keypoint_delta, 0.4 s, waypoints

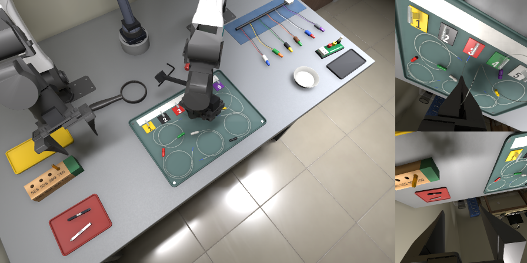R -247 562 225, 43 77 -47, 76 -3 65, 75. L 16 657 352, 8 96 -27, 65 15 74, 0. Camera 700, 5 91 41, 100 -6 0

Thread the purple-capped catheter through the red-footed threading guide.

R500500500 L500502500
